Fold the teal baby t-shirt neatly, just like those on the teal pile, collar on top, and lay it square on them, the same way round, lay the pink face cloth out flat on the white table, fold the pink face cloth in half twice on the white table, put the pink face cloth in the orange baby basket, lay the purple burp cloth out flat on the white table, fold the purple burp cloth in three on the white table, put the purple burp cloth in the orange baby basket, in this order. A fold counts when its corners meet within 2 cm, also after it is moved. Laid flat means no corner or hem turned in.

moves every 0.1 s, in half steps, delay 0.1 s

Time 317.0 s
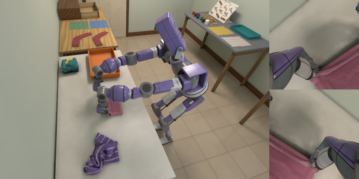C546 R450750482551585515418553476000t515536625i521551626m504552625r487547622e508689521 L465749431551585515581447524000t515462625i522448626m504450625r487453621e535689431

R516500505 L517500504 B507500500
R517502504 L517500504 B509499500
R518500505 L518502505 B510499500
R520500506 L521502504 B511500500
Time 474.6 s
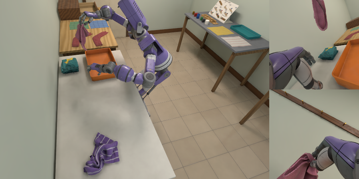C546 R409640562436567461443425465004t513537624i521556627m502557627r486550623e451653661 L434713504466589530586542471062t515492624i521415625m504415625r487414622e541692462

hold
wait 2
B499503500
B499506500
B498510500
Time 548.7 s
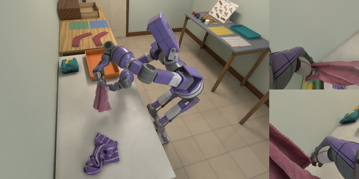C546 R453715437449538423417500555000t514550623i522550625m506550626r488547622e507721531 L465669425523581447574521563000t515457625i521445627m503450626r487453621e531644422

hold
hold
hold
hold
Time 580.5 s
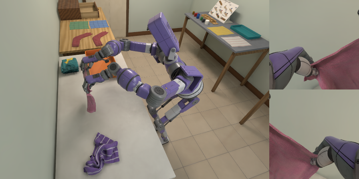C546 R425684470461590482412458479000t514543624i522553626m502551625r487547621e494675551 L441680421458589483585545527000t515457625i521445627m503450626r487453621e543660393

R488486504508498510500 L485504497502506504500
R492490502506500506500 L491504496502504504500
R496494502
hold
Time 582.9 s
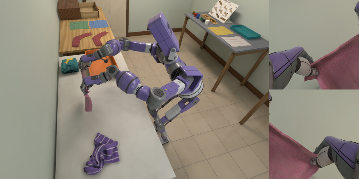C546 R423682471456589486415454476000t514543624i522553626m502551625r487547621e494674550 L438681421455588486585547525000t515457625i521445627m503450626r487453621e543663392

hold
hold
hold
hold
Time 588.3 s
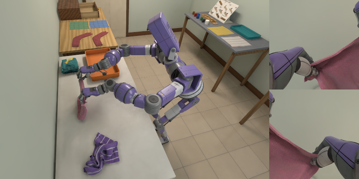C546 R416703468447583484420444476000t514543624i522553626m502551625r487547621e494687550 L431703419447583484580556524000t515457625i521445626m503450626r487453621e541677393

B457500497
R509492504501500503500 B454500497
B462501498
B479501499
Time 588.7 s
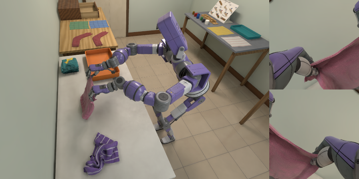C546 R433702475446583484421444477000t514543624i522553626m502551625r487547621e509687555 L447702426446583485580556523000t515457625i521445626m503450626r487453621e555677398

hold
hold
hold
hold
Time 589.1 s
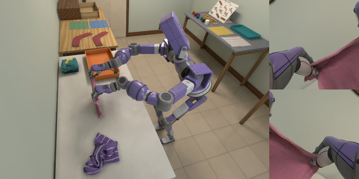C546 R435703475446583485420444477000t514543624i522553626m502551625r487547621e514687556 L449703426447583485580556523000t515457625i521445626m503450626r487453621e560677399

hold
hold
hold
hold
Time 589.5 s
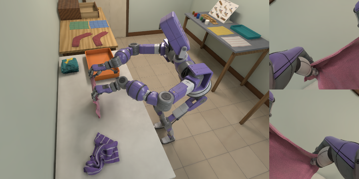C546 R435703475446583485420444477000t514543624i522553626m502551625r487547621e514687556 L449703426446583485580556523000t515457625i521445626m503450626r487453621e559677399

hold
hold
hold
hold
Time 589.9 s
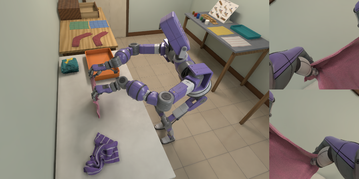C546 R435703475446583485421444477000t514543624i522553626m502551625r487547621e514687556 L449703426446583485580556523000t515457625i521445626m503450626r487453621e560677399

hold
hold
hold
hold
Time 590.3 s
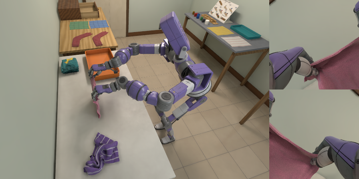C546 R435703475446583485421444477000t514543624i522553626m502551625r487547621e514687556 L449703426446583485580556523000t515457625i521445626m503450626r487453621e560677399

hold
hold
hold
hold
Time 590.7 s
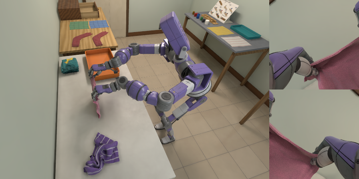C546 R435703476446583485421444477000t514543624i522553626m502551625r487547621e514687556 L449703426446583485580556523000t515457625i521445626m503450626r487453621e560677399

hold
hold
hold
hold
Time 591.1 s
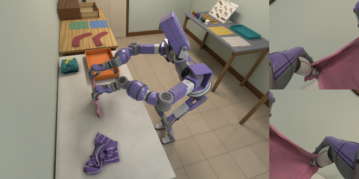C546 R435703476446583485421444477000t514543624i522553626m502551625r487547621e514687556 L449703426446583485580556523000t515457625i521445626m503450626r487453621e560677399

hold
R504500501 L504500501
R508500503 L508500503
R514502504 L514500504
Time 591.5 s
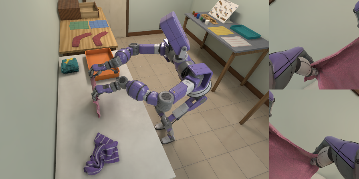C546 R436703476446583485421444477000t514543624i522553626m502551625r487547621e514687556 L450703426446583485580556523000t515457625i521445626m503450626r487453621e560677399

R518502505 L520502506
R522504507 L523504505
R523504508 L524506506
R524506506 L526506507500498500500
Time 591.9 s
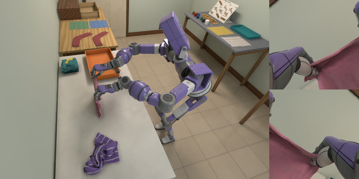C546 R440704477446583485421444477000t514543624i522553626m502551625r487547621e515688559 L454704428446583485580556523000t515457625i521445626m503450626r487453621e561677397

R524506506500498500500 L526506507
R523508508 L523508508
R523508508 L522508507
R522510507 L523510505
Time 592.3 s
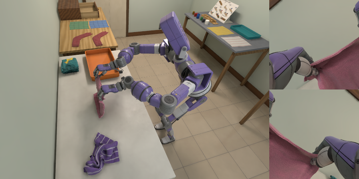C546 R445705478446583484421444476000t514543624i522553626m502551625r487547621e516690562 L459705429446583484579556524000t515457625i521445626m503450626r487453621e564679395

R522514507 L523512505e512498489
R522516507 L522516507
R522518507e504502512 L522516507
R520518506 L520518506
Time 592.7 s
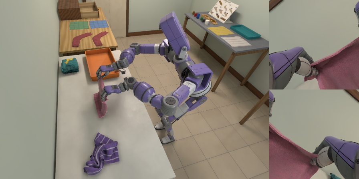C546 R449708480446583484421444476000t514543624i522553626m502551625r487547621e517692565 L464708430446583484579556524000t515457625i521445626m503450626r487453621e566679393

R520518506 L520520506
R520520506 L520522506
R520520506 L520520506
R518520505 L518518505
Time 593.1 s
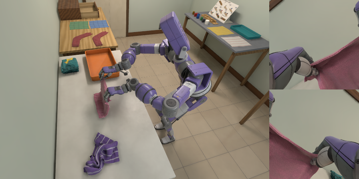C546 R454712481446583484421444476000t514543624i522553626m502551625r487547621e518693568 L468712432446583484579556524000t515457625i521445626m503450626r487453621e567682392

R518520505 L518520505
R518520505 L517520506
R518518505 L517520506
R518520505 L518520505
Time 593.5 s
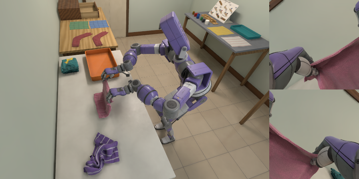C546 R457716482446583484421444476000t514543624i522553626m502551625r487547621e519696570 L472716433446583484579556524000t515457625i521445626m503450626r487453621e569684391

R517522506 L518520505
R516520505 L518520505
R516522505 L516520505
R514520504 L514520504e505504496
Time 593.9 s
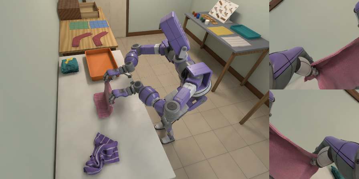C546 R461720483446583484421444476000t514543624i522553626m502551625r487547621e521698571 L476720434446583484579556524000t515457625i521445626m503450626r487453621e570687390

R512516503 L512518503
R511514502e502500504 L511512502
R508508503 L508510503
hold
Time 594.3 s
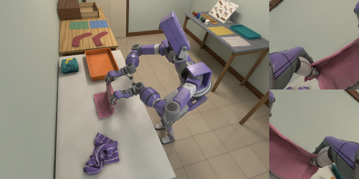C546 R464723484446583484421444476000t514543624i522553626m502551625r487547621e522700572 L478723435446583484579556524000t515457625i521445626m503450626r487453621e571688389

hold
R500502500
hold
hold
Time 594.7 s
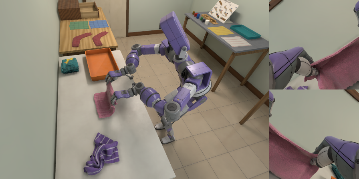C546 R464724484446583484421444476000t514543624i522553626m502551625r487547621e522700573 L478724435446583484580556524000t515457625i521445626m503450626r487453621e571688389

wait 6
R498500499 L498500499
R494500498 L495500497 B498500500
R489498498 L491500496 B495500500
R488498497 L488500497 B493500500
R484498495 L483498496 B491500500
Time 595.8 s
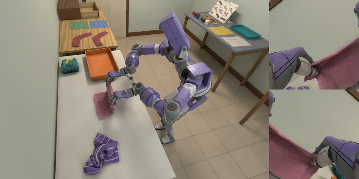C546 R463724484446583484421444476000t514543624i522553626m502551625r487547621e522700572 L478724435447583484580556524000t515457625i521445626m503450626r487453621e572688390

R478500493 L480500494 B489500500
R476500494 L477500492 B487500500
R476500494 L475500491 B486500500
R472500491 L472500491 B485499500
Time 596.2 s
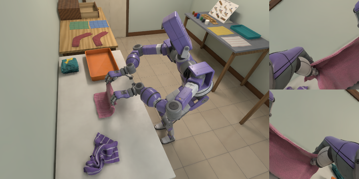C546 R463724484446583484421444476000t514543624i522553626m502551625r487547621e526700572 L478724435447583484580556524000t515457625i521445626m503450626r487453621e575688392

R470500490 L469500492 B484499500
R469500492 L469498492e486494510 B483500500
R469498492 L469498489e486492510 B483500501
R472498489 L470498490e490494508 B484500501
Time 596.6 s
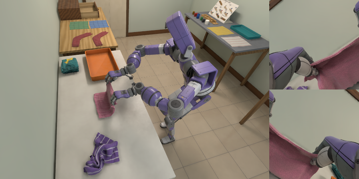C546 R463724484446583484421444476000t514543624i522553626m502551625r487547621e531700571 L478724435447583484580556524000t515457625i521445626m503450626r487453621e578688396

R470498490 L470500490 B485500500
R469502492 L469502492 B485500500
R476500494e493492486 L476500494 B486499500
R480500494 L480498494 B488499500
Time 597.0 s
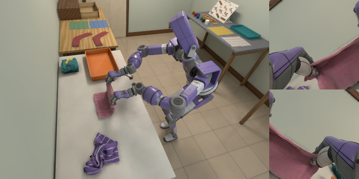C546 R464724484446583484421444476000t514543624i522553626m502551625r487547621e536699569 L478724435447583484580556524000t515457625i521445626m503450626r487453621e582687401

R482500495 L482498495 B490500500
R484500495 L484500495 B492500500
R489500495 L489500495 B494500500
R492500497 L492500497 B496500500
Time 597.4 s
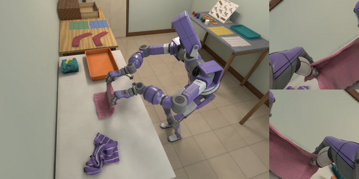C546 R464724484446583484421444476000t514543624i522553626m502551625r487547621e539698568 L479724435447583484580556524000t515457625i521445626m503450626r487453621e585688404

hold
hold
hold
hold
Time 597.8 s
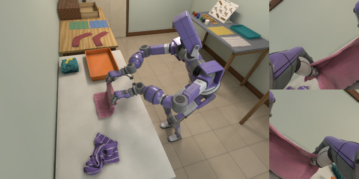C546 R464724484446583484421444476000t514543624i522553626m502551625r487547621e540698567 L479724435447583484579556524000t515457625i521445626m503450626r487453621e585688404

hold
hold
R500500500
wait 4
R502502501 L502502501
R506506502 L506504502
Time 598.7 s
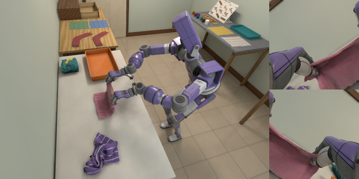C546 R464724484446583484421444476000t514543624i522553626m502551625r487547621e540698567 L479724435447583484579556524000t515457625i521445626m503450626r487453621e585688404

R512510503 L511508502
R514510504 L514512504
R516512505 L517516506
R517516506 L520516506499500502500
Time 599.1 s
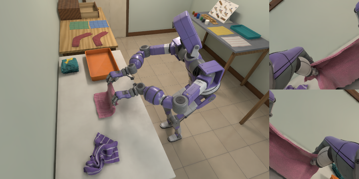C546 R466725484446583484421444476000t514543624i522553626m502551625r487547621e540699568 L480725435446583484579556524000t515457625i521445626m503450626r487453621e586689404

R520518506499500502500 L520516506
R520518506 L520518506
R520516506 L520518506
R520518506 L520518506
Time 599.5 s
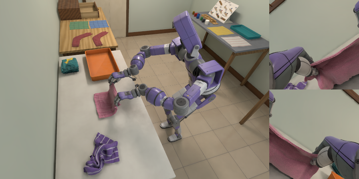C546 R470729486445582484421443477000t514543624i522553626m502551625r487547621e542702571 L485729437446582484579557524000t515457625i521445626m503450626r487453621e588691402

R520518506 L518516505
R520518506 L520518506
R520518506 L520518506499502502500e509506494
R520518506499500502500 L518516505
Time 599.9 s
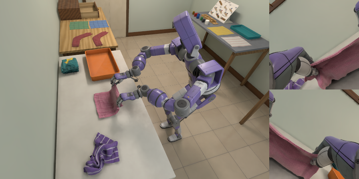C546 R474732487445582484421443477000t514543624i522553626m502551625r487547621e544704573 L489732438446582484579557524000t515457625i521445626m503450626r487453621e590694401

R520518506e506506509 L518518505
R517518506 L520518506502500501500
R518516505 L519518508
R520520506 L520520506
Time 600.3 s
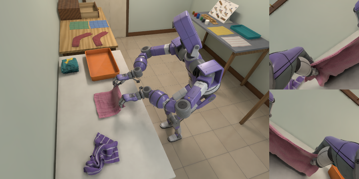C546 R478736488445582483422442477000t514543624i522553626m502551625r487547621e545706575 L493736439445582484578558523000t515457625i521445626m503450626r487453621e592695400

R520518506501500503500 L518518505499500502500
R519518508 L520518506
R518518505 L518518505
R518518505 L520520506
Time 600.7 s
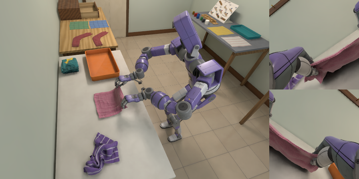C546 R482740489444581483422441477000t514543624i522553626m502551625r487547621e547709577 L497740440444581484578559523000t515457625i521445626m503450626r487453621e594698400

R520518506 L518518505
R520518506 L520516506
R520518506 L520518506e506508499
R520518506 L520516506e503504499
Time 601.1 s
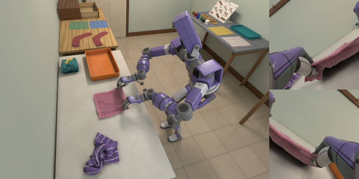C546 R486743490444581483422441477000t514543624i522553626m502551625r487547621e549711578 L501743441444581484578558523000t515457625i521445626m503450626r487453621e596701399

R520518506 L520516506
R520516506e505504508 L520516506
R520516506e505504508 L520518506
R517514506e507506507 L520518506
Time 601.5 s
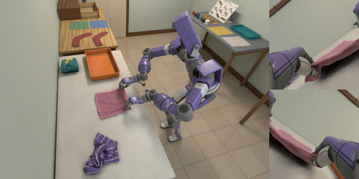C546 R491747492444581483422441477000t514543624i522553626m502551625r487547621e550713580 L505747443444581484578559523000t515457625i521445626m503450626r487453621e597702399

R518516505e508508505 L518514505
R516512505e507506504 L516512505
R512510503e505504503 L512510503
R508508503 L508508503
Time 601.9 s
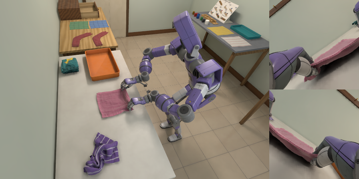C546 R494750493444581483422441477000t514543624i522553626m502551625r487547621e552714581 L509750444444581484578558523000t515457625i521445626m503450626r487453621e598704399

R504504501
hold
hold
hold
R502498501t505533482r500501500 L502498501499500502500t504465482
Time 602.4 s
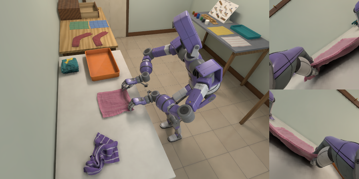C546 R495751493444581483422441477000t514543624i522553626m502551625r487547621e552715581 L510751444444581484578558523000t515457625i521445626m503450626r487453621e599705399

R502498501499500502500t504522489i498485493m502497497r500506501 L504498501t503476488i499515493m501505496r500495501
R503498502t502500497i499504499m501508499r500511501 L507498500t501499497i500497499m501492499r500490500
R507498504t501485500i499513499m501515500r500519501 L507498500500498500500t499516500i500487500m501487500r499481500
R508498505t501481501i499516500m501516501r500514500 L509498501t499519500i500486500m501482501r500485500
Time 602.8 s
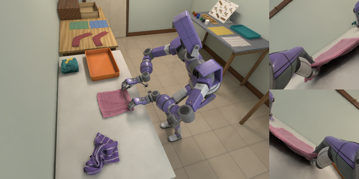C546 R496751493443581483423441477000t514542623i522556626m503556624r487554622e553715582 L511751444443581483577559523000t516457624i521442626m504447625r487446622e599705398

R510500507t501481501i499513499m501512501r501508499 L512500503t498520500i500489498m500484500r501491500
R510500507t500492501i500505500m501504501r500505499 L513500502t500508500i500494498m500488499r501495500
R513500506t500499500r500503500 L513500502t500501500i499498498m500492499
R511500505i500499500m500499500 L512500500i499500500m500497500
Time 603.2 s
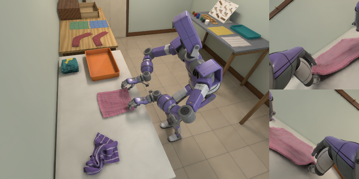C546 R498750495443581483423441477030t515524625i521569625m504569625r487567621e553715583 L513750444443581483577559523033t515476624i521429624m504429625r488433622e600705398

R511500505i500499500 L512500500t501493499i500500501m500501500r500501500
R511498505 L513500502t501486497i500505500m500505500r500501500
R511498505 L513498502t500501500i500502500m500503500r500499500
R511500505 L513498502i500503501m500503501r500499500
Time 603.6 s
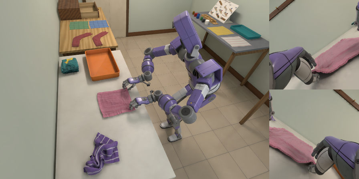C546 R501750496443581483423441477028t515525624i521568625m504568625r487568622e554715585 L516750445444581483577559523021t516467623i521431625m504430625r488433622e602706397

R511500505 L511498502t499508502m500502501
R513500506 L512500503i500501500
R513500506 L512500503e502496497
R511500505 L513500502e502496497
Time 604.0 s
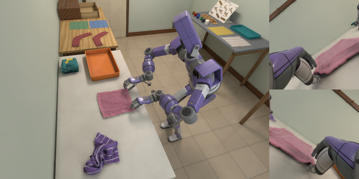C546 R503750497443581483423441477028t515525624i521568625m504568625r487568622e555715586 L518750445444581483577559523027t515475625i521433625m504432626r488432622e603706397

R511498505 L512498500e502498497
R511500505e498496503 L513500502e505500496
R511500505 L511500502
R509498504 L511500502
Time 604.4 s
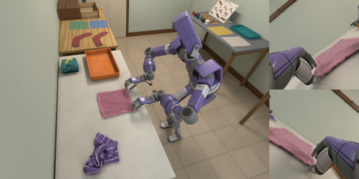C546 R505750498443581483423441477027t515525624i521568625m504568625r487568622e556715587 L521750446443581483577559523027t515475625i521432625m504432626r488432622e603706396

R509500504 L509500504
R506500502 L508500503
R504500501 L504500501
hold
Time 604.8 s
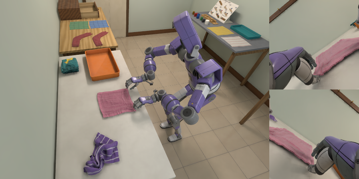C546 R507750499443581483423441477027t515525624i521568625m504568625r487568622e556715588 L523750446443581483577559523027t515475625i521432625m504432626r488432622e604706396

hold
hold
R500498500501500496500t500495500i500506500m500506500r500506500 L500498500501500496500t500505500i500495501m500495500r500495500
R499496502503500492500t500490500i500510500m500510500r500510500 L500496500503502492500t500510500i500489501m500490500r500490500
R497492501504500486500m500509500 L496492499504502486500i500490500
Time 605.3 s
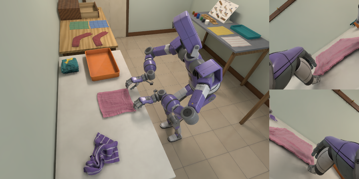C546 R507750499445582483422442477033t515523624i521571625m504571625r487571622e556715588 L523750446445582483578557523032t515477625i521430626m504430626r488429622e604706395

R496488499505500482500r500505500 L494488498505500482500r500494500
R493482500507502478500 L493482496507500478500
R490476501507502474500 L493476496508500477500
R491472499507500474500 L492472495507500474500e488460492
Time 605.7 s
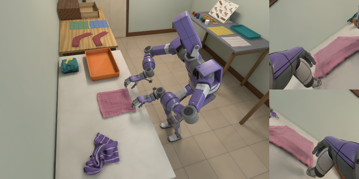C546 R506747499456589487414455475047t515516624i521578625m504578625r487578622e554712587 L522747446457589487586545525047t514484625i521422625m504422626r488421622e603702394

R491470499506500476500 L491472496506500476500e484458495
R489466498506500476500 L491466496506500476500
R489464498508500477500e477462488 L491464496506500476500
R487456498508500477500e477458488 L489456495506500476500
